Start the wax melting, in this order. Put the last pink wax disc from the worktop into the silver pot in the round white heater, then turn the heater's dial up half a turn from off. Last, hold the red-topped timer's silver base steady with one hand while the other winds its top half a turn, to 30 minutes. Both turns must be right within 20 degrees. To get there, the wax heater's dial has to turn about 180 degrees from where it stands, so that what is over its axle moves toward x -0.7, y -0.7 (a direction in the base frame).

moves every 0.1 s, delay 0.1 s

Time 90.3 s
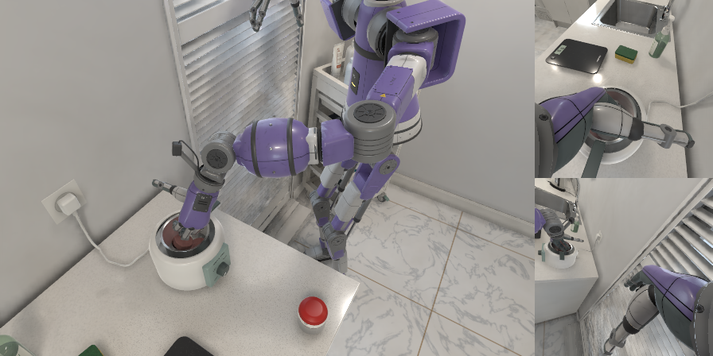C544 R505590482500600500402500478096t515488623i521606624m504606625r487607622e524529562 L447663381452576543507454589067t587514597i521436626m504429625r488442621e546604386

hold
hold
hold
hold
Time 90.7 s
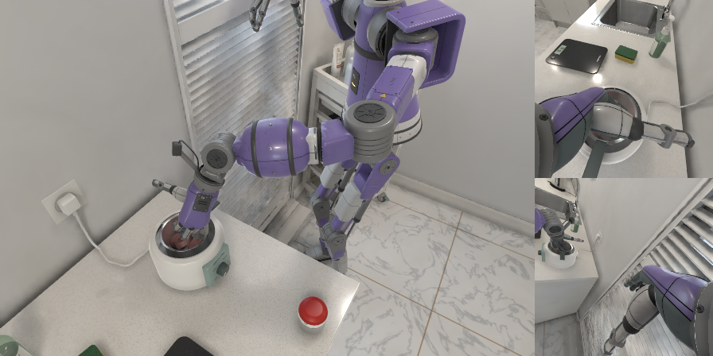C544 R505590482500600500402500478096t515488623i521606624m504606625r487607622e524529562 L447663381452576543507455589067t587514597i521436626m504429625r488442621e546604386

hold
hold
hold
hold
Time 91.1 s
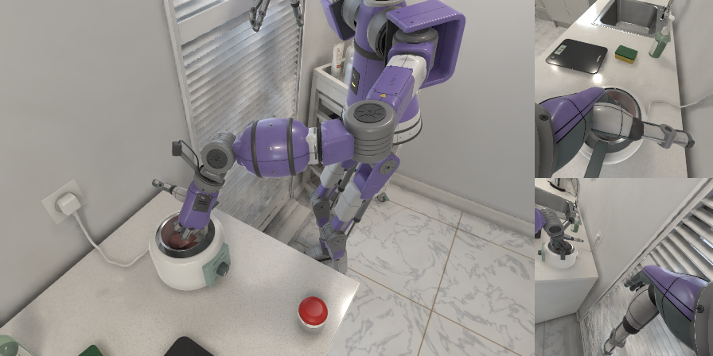C544 R505590482500600500402500478096t515488623i521606624m504606625r487607622e524529562 L447663381452577543507455589067t587514597i521436626m504429625r488442621e546604386

hold
hold
hold
L497508503487494485500e470493518
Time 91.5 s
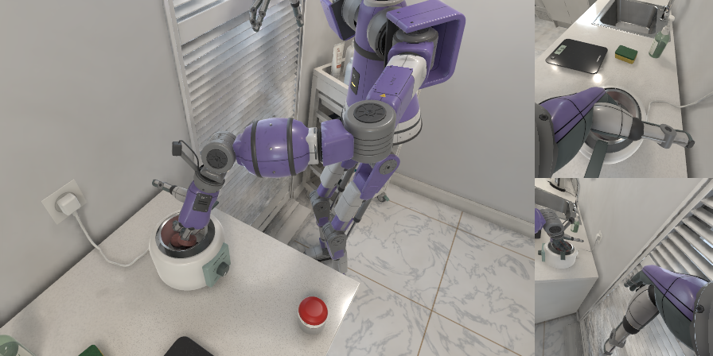C544 R505590482500600500402500478096t515488623i521606624m504606625r487607622e524529562 L447663381452577543507455589067t587514597i521436626m504429625r488442621e546604386

L494515506473489471500e440492543
L492514507466489467500e431498560
L496512501469492472500e443508564
L500509495475494480500e460512553
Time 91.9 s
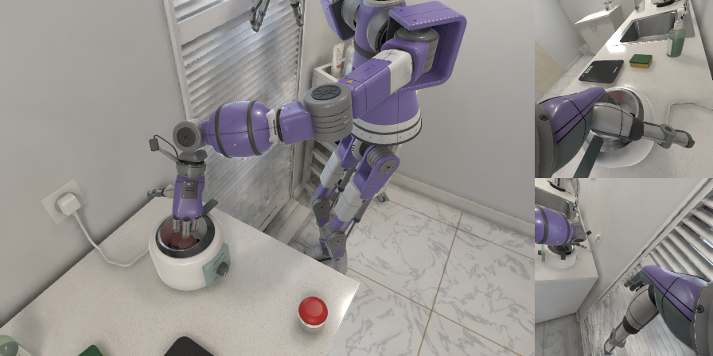C544 R504590482501600500402501478096t515488623i521606624m504606625r487607622e524528562 L446670381485599503484494598067t587514597i521436626m504429625r488442621e523603406

L503505489481496490500e478511535
L503503485486498497500e491509516
L501499483489499501500e499504504
L500503485490500502500
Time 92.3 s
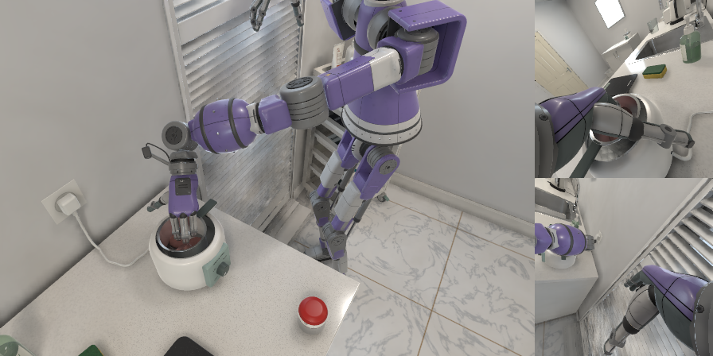C544 R505590482500600500402500478096t515488623i521606624m504606625r487607622e524528562 L447671375493598482480516597066t587514597i521436626m504429625r488442621e518607415

L497502488490501503500
L495500494490502503500
L496500500490503502500
L498499509490505503500
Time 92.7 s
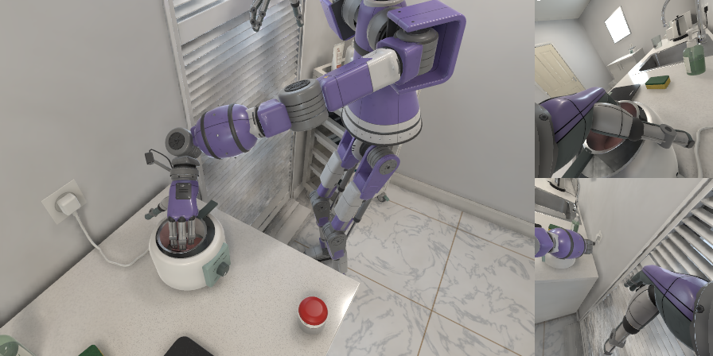C544 R505590482500600500402500478096t515488623i521606624m504606625r487607622e524529562 L445671372489594468481529594067t587514597i521436626m504429625r488442621e517609416

L501497515490506504500
L505496521491507506500
L506495524492507507500
L505497517
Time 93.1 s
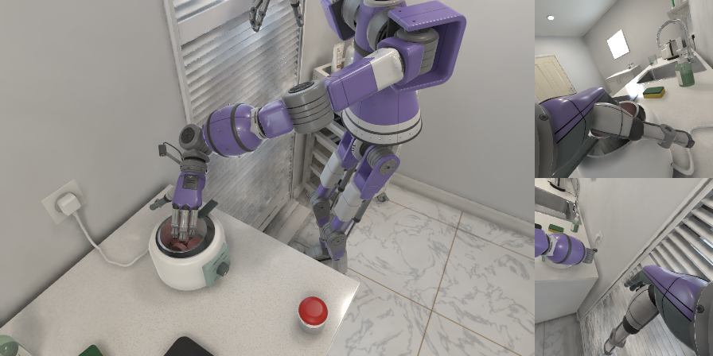C544 R505590482500600500402500478096t515488623i521606624m504606625r487607622e524529562 L446669379478588458487540591067t587514597i521436626m504429625r488442621e521606410

hold
L500500500500500500500
hold
hold
